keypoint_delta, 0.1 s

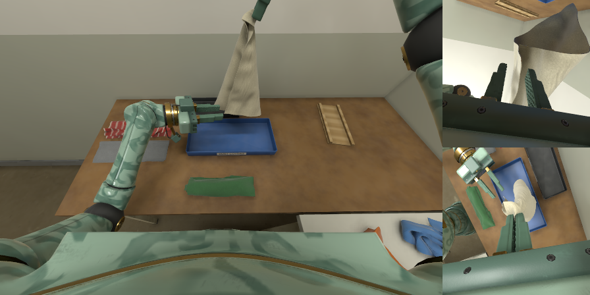R 77 108 395, -32 95 5, 17 0 99, 2. L -12 334 338, 95 18 26, -27 0 96, 30. Base. Head 0 58. Camera 546, 0 85 53, 100 0 0

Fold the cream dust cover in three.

R500500500501499504499499495 L516502504500501501500501501 B500500500 E500500
